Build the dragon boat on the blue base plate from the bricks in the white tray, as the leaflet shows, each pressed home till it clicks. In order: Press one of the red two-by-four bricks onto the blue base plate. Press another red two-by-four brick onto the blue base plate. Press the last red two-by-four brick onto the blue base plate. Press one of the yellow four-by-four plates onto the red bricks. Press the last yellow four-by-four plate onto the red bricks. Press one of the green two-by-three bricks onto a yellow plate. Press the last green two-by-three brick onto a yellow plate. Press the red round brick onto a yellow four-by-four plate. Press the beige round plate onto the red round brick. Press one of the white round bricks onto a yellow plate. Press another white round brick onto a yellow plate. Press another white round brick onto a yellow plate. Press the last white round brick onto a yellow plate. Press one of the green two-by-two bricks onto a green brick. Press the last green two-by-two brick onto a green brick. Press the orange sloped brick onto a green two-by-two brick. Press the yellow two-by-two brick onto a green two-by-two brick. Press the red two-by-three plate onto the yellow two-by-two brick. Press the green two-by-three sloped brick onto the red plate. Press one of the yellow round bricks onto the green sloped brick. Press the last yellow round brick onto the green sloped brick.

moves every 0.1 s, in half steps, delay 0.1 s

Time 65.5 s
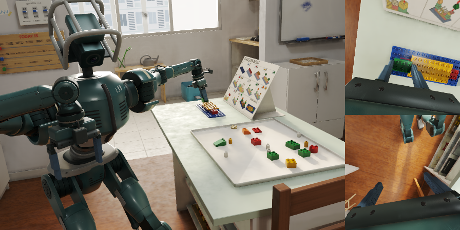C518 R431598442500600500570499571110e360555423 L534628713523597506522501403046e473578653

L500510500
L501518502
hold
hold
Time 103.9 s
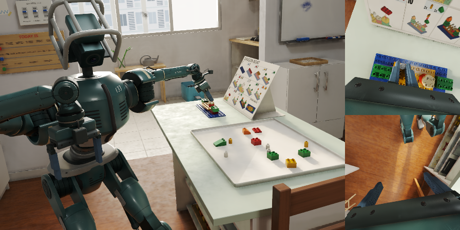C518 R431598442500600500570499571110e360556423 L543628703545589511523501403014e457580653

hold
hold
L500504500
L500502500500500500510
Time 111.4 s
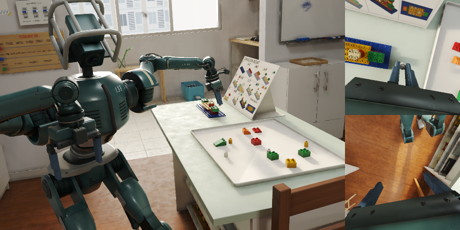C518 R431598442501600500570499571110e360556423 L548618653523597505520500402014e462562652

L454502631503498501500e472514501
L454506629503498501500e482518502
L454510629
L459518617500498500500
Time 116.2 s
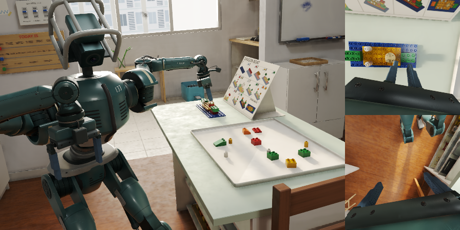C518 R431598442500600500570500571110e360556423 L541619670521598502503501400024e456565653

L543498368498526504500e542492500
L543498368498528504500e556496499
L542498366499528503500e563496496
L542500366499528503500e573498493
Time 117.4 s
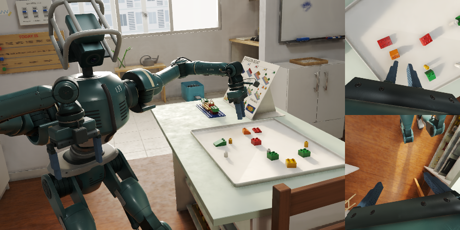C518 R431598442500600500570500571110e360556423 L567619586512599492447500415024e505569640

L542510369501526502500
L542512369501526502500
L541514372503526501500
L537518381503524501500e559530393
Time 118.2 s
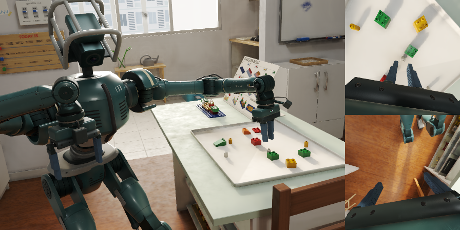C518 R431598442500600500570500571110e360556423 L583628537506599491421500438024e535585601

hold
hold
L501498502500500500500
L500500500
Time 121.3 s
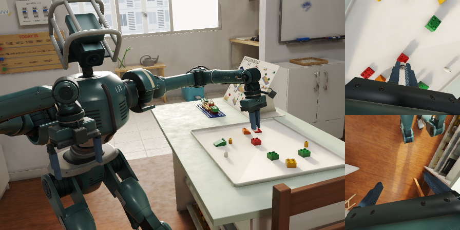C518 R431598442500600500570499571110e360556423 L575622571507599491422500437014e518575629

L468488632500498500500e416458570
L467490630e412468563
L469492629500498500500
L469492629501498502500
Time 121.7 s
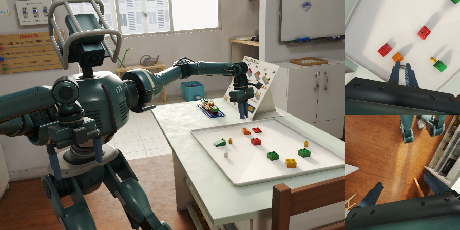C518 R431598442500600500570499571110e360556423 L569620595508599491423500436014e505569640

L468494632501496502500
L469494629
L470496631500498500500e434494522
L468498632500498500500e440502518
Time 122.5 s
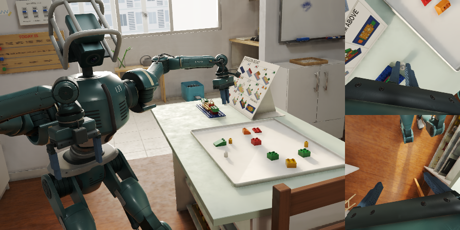C518 R431598442500600500570499571110e360556423 L556618650507599490425499434014e478563651

L469504629e493512504
L469506629e508518502
L471510628501498502500
L472516615
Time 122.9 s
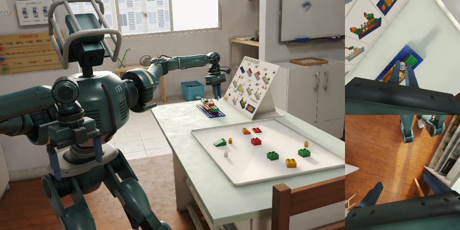C518 R431598442500600500570499571110e360556423 L548619681507599490427499432014e478566651

L478522598503498501500
L487532559
L496538521
L503526501
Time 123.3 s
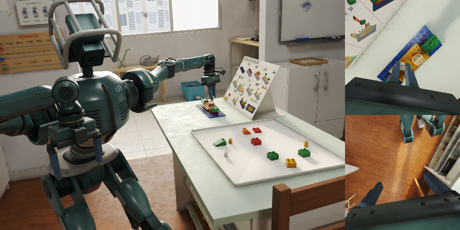C518 R431598442500600500570499571110e360556423 L545625695507599491427499431014e484570650

hold
hold
hold
L499508498
L499514498
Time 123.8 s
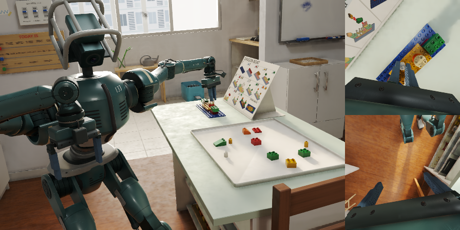C518 R431598442500600500570499571110e360556423 L545627694507599491427499432014e484571650

L500512500
hold
L500502500
L500502500
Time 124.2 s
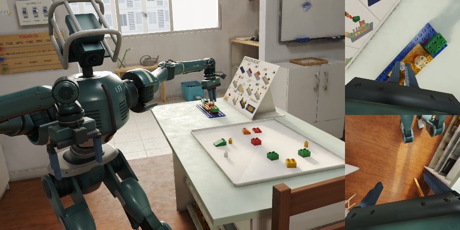C518 R431598442500600500570499571110e360556423 L545628694507599491427499432014e484571650

L500502500
L500502500
L500504500
L500506500
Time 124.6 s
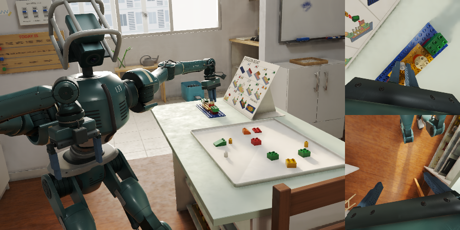C518 R431598442500600500570500571110e360556423 L545629694507599491427499432014e484572650

L500510500
L502514499
L501512497
hold
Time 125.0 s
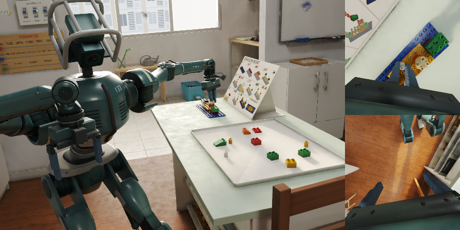C518 R431598442501600500570499571110e360556423 L545630694508599491427500431014e484572650

hold
L500506500
L500502500500500500510
L500502500500500500506
L500500500
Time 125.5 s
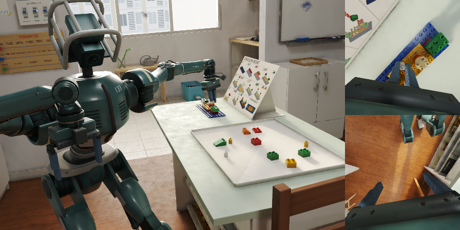C518 R431598442500600500570500571110e360556423 L545630694508599492427500431024e483572651

hold
hold
hold
hold
hold
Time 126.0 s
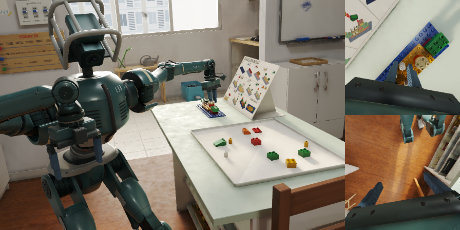C518 R431598442500600500570499571110e360556423 L545630694508599491427500431021e483572651

hold
L500474500
L500450493500500500504
L499452461
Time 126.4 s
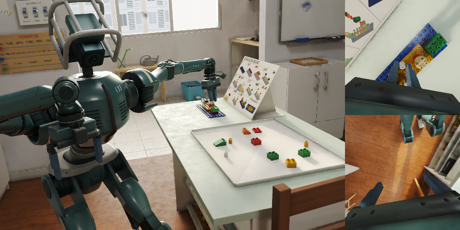C518 R431598442500600500570500571110e360556423 L545625694508599491427500431024e483569650

L498468424e440482513
L497478396497502499500
L498484374496502498500
L498490363496502498500
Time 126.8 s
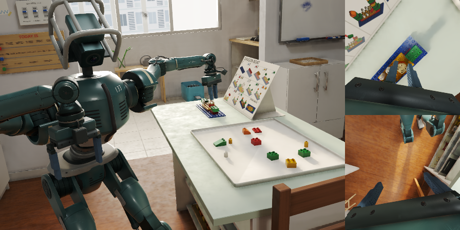C518 R431598442500600500570500571110e360555423 L545619674508599491427500432024e470565653

L498494358496502498500
L497494357496504498500
L497496357e486496499
L498498356495502499500
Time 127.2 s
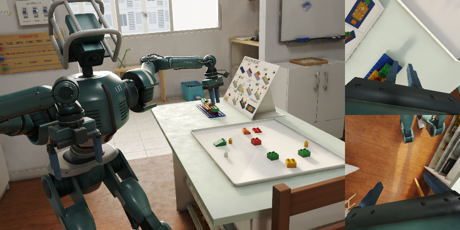C518 R431598442500600500570500571110e360556423 L544618644510599490425501434024e463563652

L499500357495502499500
L498500358495502499500
L497502357496502498500e538500498
L497504357496502498500
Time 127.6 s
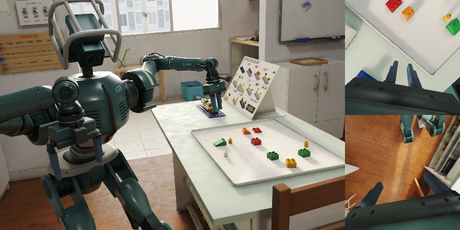C518 R431598442500600500570500571110e360556423 L543618615511599488424500434024e468561652

L498504356496504498500
L498504358496504498500
L498504356e600514476
L499506360496502498500e608528469
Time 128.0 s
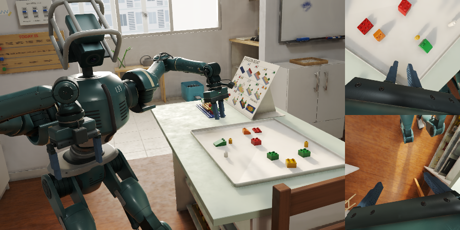C518 R431598442500600500570500571110e360556423 L543619585513598486423501436024e486562649

L498508358495502499500
L499510360495502499500
L499514360497502499500
L497518366498502497500
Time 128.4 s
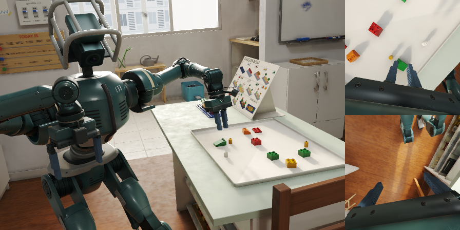C518 R431598442500600500570500571110e360556423 L542622556513598484422500437024e511571636

L498522377496502498500
L499528409
L500536453
L501534486
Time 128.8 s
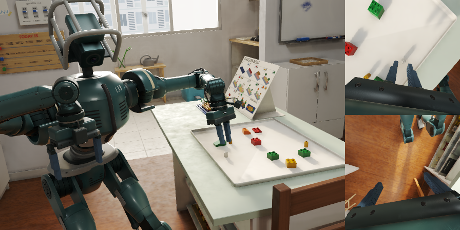C518 R431598442500600500570500571110e360556423 L542626537514597482422500438024e524579622

L500518500
hold
hold
L500500500
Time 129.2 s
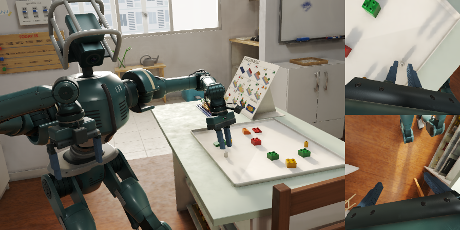C518 R431598442500600500570500571110e360556423 L542630536514597482422500438024e525580621

L500506500
L498514501
L498522501501502497500
L500528500
L500526500500500500500
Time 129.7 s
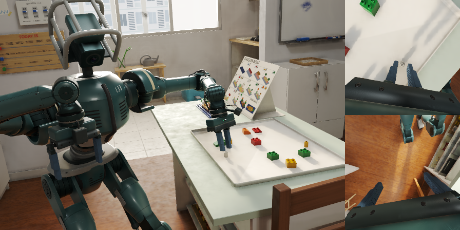C518 R431598442500600500570499571110e360556423 L542633536515597482421501438024e525581621

L500522500
L500512500
L500506500
hold
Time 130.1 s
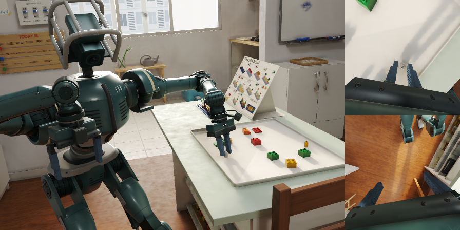C518 R431598442500600500570499571110e360556423 L542637536515597482421501438024e525581621

hold
L500500500500500500475
hold
hold
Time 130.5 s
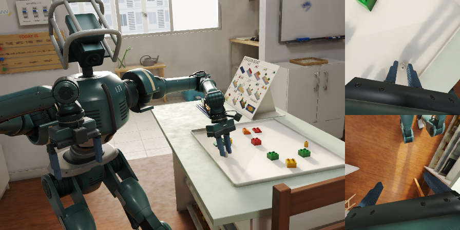C518 R431598442500600500570499571110e360556423 L542637536515597482421501438022e525581621

hold
hold
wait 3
L500478507
L497458523
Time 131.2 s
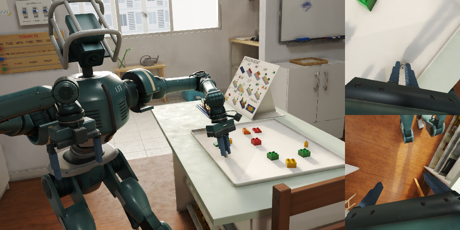C518 R431598442500600500570500571110e360556423 L542637536515597482421501438014e525581621

L496454559
L495466595500498500500
L493474619e396432594
L492478629501498502500e378434589
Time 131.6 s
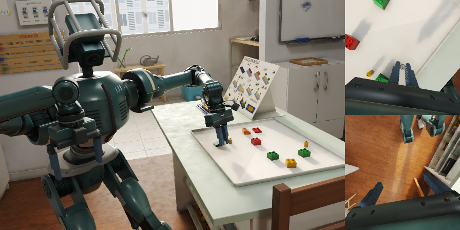C518 R431598442500600500570499571110e360556423 L541629548515597482422501438014e517574631

L493482631501496502500e370446575
L494484635
L493488633500498500500
L493490633500498500500
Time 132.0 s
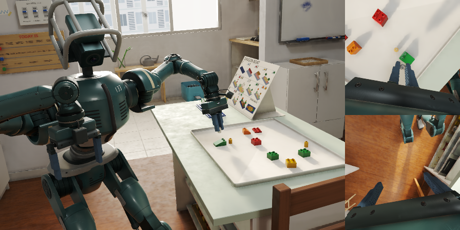C518 R431598442500600500570499571110e360556423 L540624579515597482423500436014e483560649

L493490633500498500500
L494492635e401500511
L492494636500498500500e419512505
L491496635e436516502
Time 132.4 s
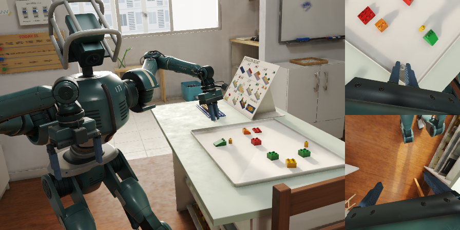C518 R431598442500600500570499571110e360556423 L538623603515597482424500435014e466558651

L494496635503498501500e446510500
L493496633503498501500e464510499
L493498633503496501500e477512500
L494500635e487514501
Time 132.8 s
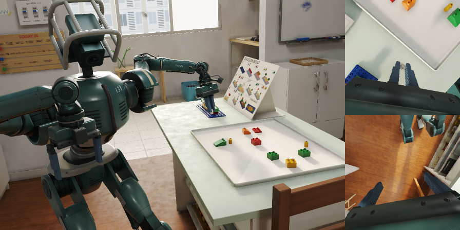C518 R431598442500600500570499571110e360556423 L537622632515597482425499434014e454561652

L494502635e502518503
L494502635500498500500e512518504
L494504635
L494508632503498501500
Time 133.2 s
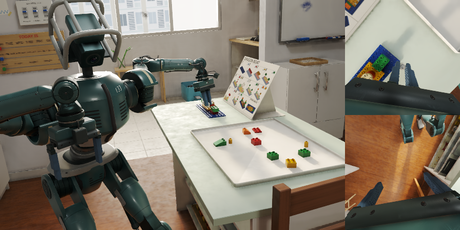C518 R431598442501600500570499571110e360556423 L535621660516597481426499433014e453565652

L496510620503498501500
L496512605
L498518577
L499520545503498501500
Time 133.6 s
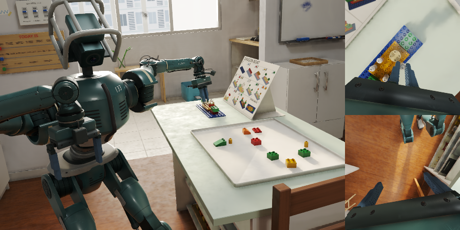C518 R431598442500600500570499571110e360556423 L533623685516597481427499432014e463568653

L501514521
hold
hold
hold
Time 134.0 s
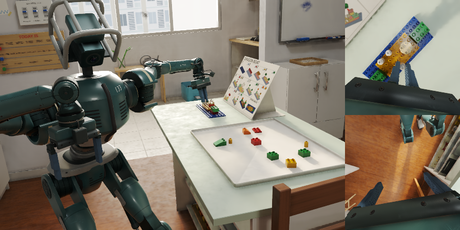C518 R431598442500600500570499571110e360556423 L533626692516597482427499431014e467570653

L503506501
L504512500
L502512499
L500506500
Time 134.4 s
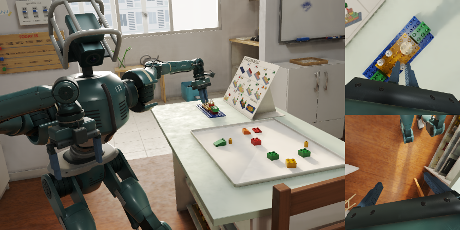C518 R431598442500600500570499571110e360556423 L533627692516597482427499431014e467571653

L500502500
L502502499
hold
L500502500
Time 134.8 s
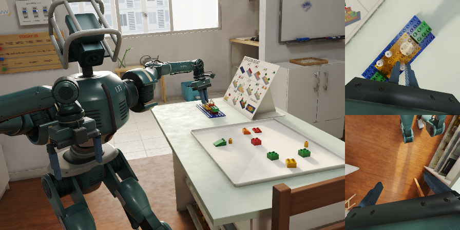C518 R431598442500600500570500571110e360555423 L533628691516597482427499431014e467571653

L500504500
L500506500
L500512500
L500516500
L500518500
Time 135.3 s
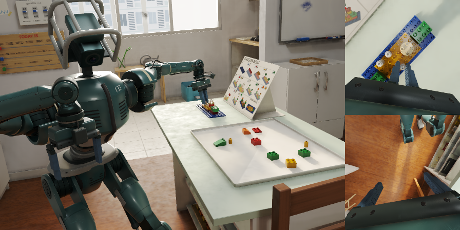C518 R431598442501600500570499571110e360555423 L533629691516597482428500431014e467571653

L500518500501500502500
hold
hold
L500516500
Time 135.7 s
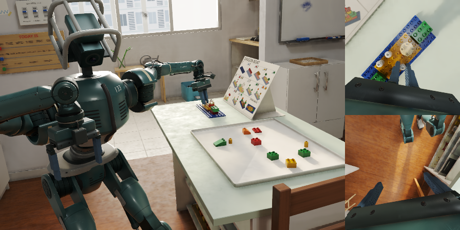C518 R431598442501600500570499571110e360556423 L534629691517597483428500431014e467571653

L500518500
L500520500
hold
hold
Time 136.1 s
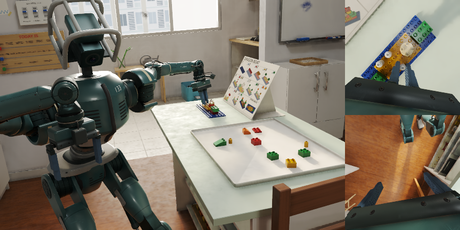C518 R431598442501600500570499571110e360556423 L534629691517597483428500431014e467572653

L500520500
L500522500
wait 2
L500512500
L502502499500500500500
L502492499
L502486499
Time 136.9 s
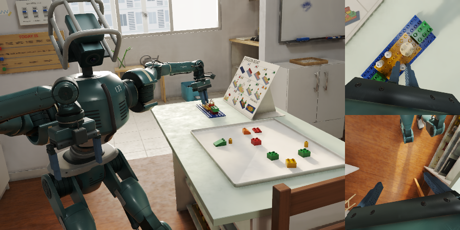C518 R431598442500600500570500571110e360556423 L534629691517597483428500431014e466571653

L500486500
L500492500
hold
hold
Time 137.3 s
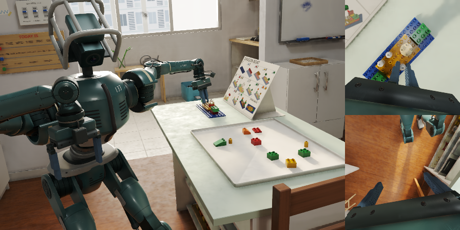C518 R431598442500600500570500571110e360555423 L534627691517597483428500431014e466570653

hold
L497502502498500501500
L495504503
L497506502
L498506501
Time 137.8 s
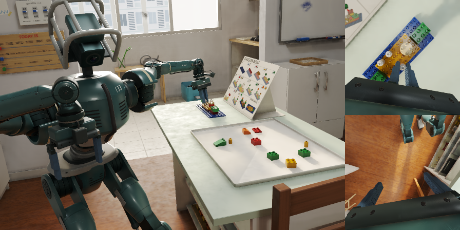C518 R431598442500600500570500571110e360555423 L533627691516597482428499431014e467570653

L500506500
hold
L500504500
hold
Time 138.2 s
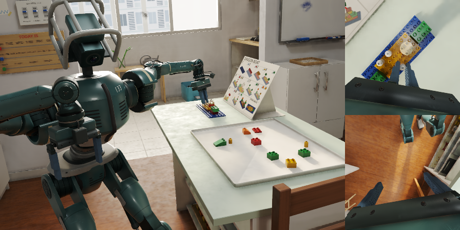C518 R431598442500600500570500571110e360555423 L533628691516597482428500431014e466571653

L500502500
L500502500
L500504500
L500506500
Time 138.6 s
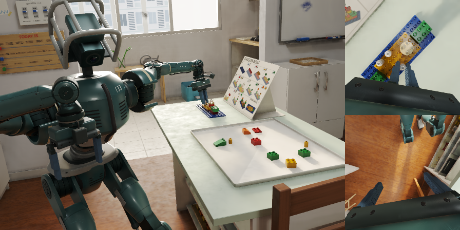C518 R431598442500600500570499571110e360555423 L533629691516597482428500431014e466571653

L502510499
L502512499
L502514499
hold
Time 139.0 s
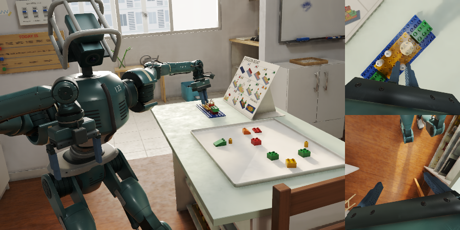C518 R431598442501600500570499571110e360555423 L533629691517597482428500431014e466571653

hold
L502516499
L502518499
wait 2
L502522499
L502524499
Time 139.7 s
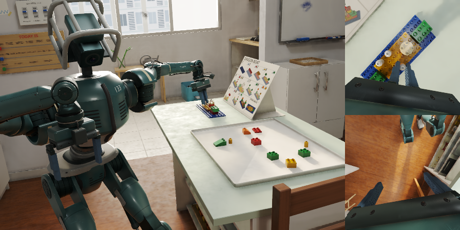C518 R431598442501600500570499571110e360556423 L533629691517597482428500431014e466572653

hold
hold
L502512499
L500500500500500500500
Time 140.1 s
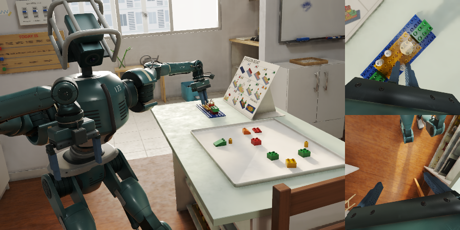C518 R431598442501600500570499571110e360556423 L533629692517597482428500431015e466572653

L500492500
L500484500
L500486500e500500500
L500492500
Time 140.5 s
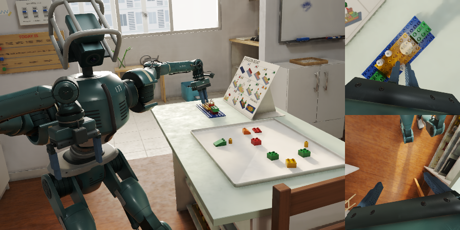C518 R431598442500600500570499571110e360556423 L533627692518597482428501431015e466571653

hold
hold
hold
L500506500501500502500
L500510500500500504500
